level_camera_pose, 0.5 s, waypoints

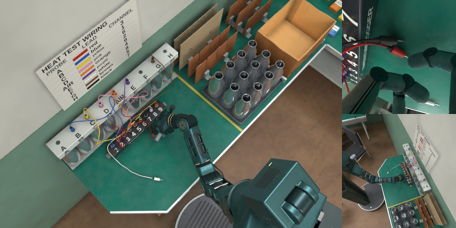R -60 1464 515, -41 90 -14, 61 16 -77, 32, tips 0 30 106, 19 11 136, -19 11 136. Base. Camera 1505, 1 92 39, 100 -1 0
R485866379459590486561516423032t500500500i500500500m500500500 B500500500

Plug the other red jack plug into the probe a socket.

R484867378462592488562515423032i500499500
